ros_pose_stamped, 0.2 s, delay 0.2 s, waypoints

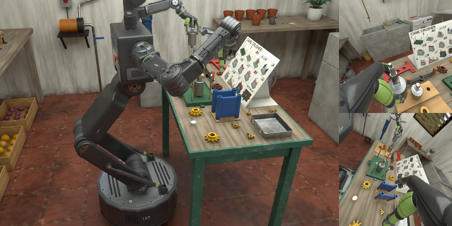R 348 -362 1117, -2 0 -100, 45 89 -1, 96, tips 15 -12 123, 24 105 124, 6 106 125, -10 41 66, -22 39 60. L 497 401 1047, -7 -42 -90, -99 13 1, 48, tips 15 -14 124, 24 -77 125, 6 -77 125, -10 -43 56, -22 -42 51. Base. Camera -231 -1501 1615, 25 83 -50, 96 -29 0
right_pose: {position: {x: 0.3476, y: -0.3621, z: 1.1165}, orientation: {x: -0.232, y: -0.973, z: 0.004, w: 0.009}}
right_gripper: {position: 0.0960}
right_thumb: {thumb_x: 0.0151, thumb_y: -0.0123, thumb_z: 0.1230}
right_index: {index_x: 0.0239, index_y: 0.1054, index_z: 0.1244}
right_middle: {middle_x: 0.0059, middle_y: 0.1061, middle_z: 0.1253}
right_ring: {ring_x: -0.0101, ring_y: 0.0406, ring_z: 0.0662}
right_little: {little_x: -0.0215, little_y: 0.0390, little_z: 0.0596}
left_pose: {position: {x: 0.4975, y: 0.4011, z: 1.0467}, orientation: {x: 0.643, y: -0.734, z: 0.140, w: 0.167}}
left_gripper: {position: 0.0481}
left_thumb: {thumb_x: 0.0147, thumb_y: -0.0143, thumb_z: 0.1245}
left_index: {index_x: 0.0239, index_y: -0.0774, index_z: 0.1254}
left_middle: {middle_x: 0.0063, middle_y: -0.0774, middle_z: 0.1254}
left_ring: {ring_x: -0.0100, ring_y: -0.0432, ring_z: 0.0555}
left_little: {little_x: -0.0219, little_y: -0.0420, little_z: 0.0505}
base: {forward: 0.0000, left: 0.0000, turn_left: 0.000}

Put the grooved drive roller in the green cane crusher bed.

right_pose: {position: {x: 0.3472, y: -0.3633, z: 1.1170}, orientation: {x: -0.234, y: -0.972, z: 0.005, w: 0.002}}
right_thumb: {thumb_x: 0.0149, thumb_y: -0.0119, thumb_z: 0.1231}
right_index: {index_x: 0.0231, index_y: 0.1056, index_z: 0.1243}
right_ring: {ring_x: -0.0102, ring_y: 0.0407, ring_z: 0.0661}
right_little: {little_x: -0.0210, little_y: 0.0393, little_z: 0.0592}
left_pose: {position: {x: 0.4745, y: 0.3245, z: 1.0967}, orientation: {x: 0.646, y: -0.732, z: 0.141, w: 0.165}}
left_gripper: {position: 0.0334}
left_thumb: {thumb_x: 0.0196, thumb_y: -0.0505, thumb_z: 0.1144}
left_index: {index_x: 0.0219, index_y: -0.0579, index_z: 0.1213}
left_middle: {middle_x: 0.0060, middle_y: -0.0590, middle_z: 0.1199}
left_ring: {ring_x: -0.0102, ring_y: -0.0435, ring_z: 0.0554}
left_little: {little_x: -0.0215, little_y: -0.0419, little_z: 0.0505}
base: {forward: -0.0001, left: 0.0003, turn_left: 0.000}
